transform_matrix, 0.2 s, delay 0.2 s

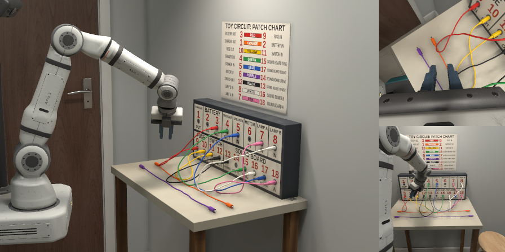R 519 177 152, 1 50 -86, 99 -12 -6, 22. Base. Camera 327 -1771 592, 14 97 -20, 99 -14 1
matrix: 0.132 0.991 0.011 0.519 0.856 -0.119 0.503 0.177 0.500 -0.057 -0.864 0.152; gripper: 0.022
base: 0.000 0.000 0.000

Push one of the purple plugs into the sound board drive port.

matrix: -0.140 0.984 -0.109 0.459 0.855 0.176 0.488 0.240 0.500 -0.025 -0.866 0.109
